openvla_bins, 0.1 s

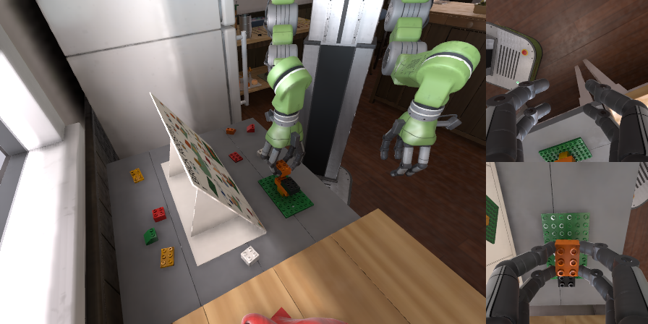R 112 10 683, 5 75 66, 89 -33 31, 25, tips 19 -19 146, 18 21 146, -18 20 146, -18 -21 146. L 406 3 629, 6 73 68, -4 69 -73, 46, tips 19 31 147, 18 -31 147, -18 -30 146, -18 31 146. Base. Camera 559, -5 -75 -66

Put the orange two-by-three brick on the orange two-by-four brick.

128 131 130 130 125 125 21 128 128 128 128 128 128 128 128 128 128 128 128 128 128 128 128 128 128 92 128 128 128 128 128 128 128 128 128 128 128 128 128 128 128
